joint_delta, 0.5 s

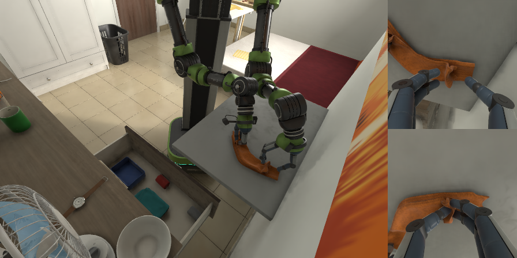R joints -39 23 85 -20 -72 -141, 554 130 873, 0 9 -100, -100 -4 0, 0, tips 0 -10 145, 12 4 146, -12 4 146. L joints -1 27 83 -22 -83 -121, 682 226 896, 10 -21 -97, 55 82 -12, 46, tips 0 32 145, 12 -31 146, -12 -31 146. Torso joints 619. Base. Camera 1072 -115 1487, -68 6 -73, 1 100 7

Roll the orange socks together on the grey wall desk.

R493491512492493503528t500482500i500522500m500521500 L534423644550487440549t500526500i500474500m500474500 B500500500
